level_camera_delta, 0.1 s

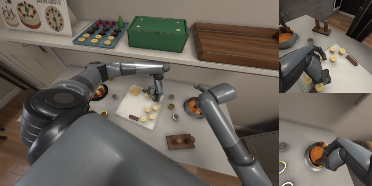R 378 514 271, -11 99 -7, 78 13 62, 9, tips 17 33 123, 25 59 124, 6 59 124, -13 40 64. L 75 556 342, -58 80 -17, -67 -34 66, 18, tips 17 -22 108, 26 -70 109, 6 -43 75, -13 -40 67. Base. Head 30 56. Camera 659, 0 83 56, 100 0 0

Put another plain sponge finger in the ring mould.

R501500500500501500497t500502499i500499500m500499500r500500500 L469512507504532486501t500500501i500500500m500500500r500500499 B500500500
